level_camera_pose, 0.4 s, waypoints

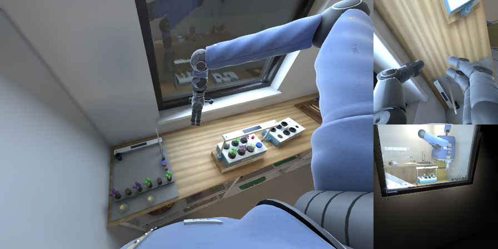R 63 584 585, 0 100 0, -19 0 -98, 54, tips 0 -39 176, 15 38 178, -15 38 178. Base. Camera 885, 0 74 67, 100 0 0
R516646396500600500481500402054t500500500i500500500m500500500 B500500500

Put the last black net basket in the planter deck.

R478642388500600500481500402054
